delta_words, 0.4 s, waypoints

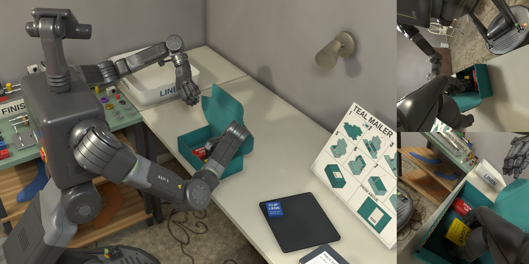R 40 1114 1291, 0 100 0, -52 0 85, 51, tips 16 13 124, 21 79 125, 4 79 125, -13 78 122, -27 89 109. L -35 957 1505, 60 79 -11, 32 -11 94, 58, tips 15 -10 124, 21 -84 125, 4 -84 125, -13 -84 122, -27 -86 110. Base. Camera 1894, -1 60 80, 100 2 0

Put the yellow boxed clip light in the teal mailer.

R down 11 tipaway 0 close 14t499507500i500496500m500498500r500498500l500501500 L right 0 open 1t500500500i500500500m500500500r500500500l500500500 B500500500
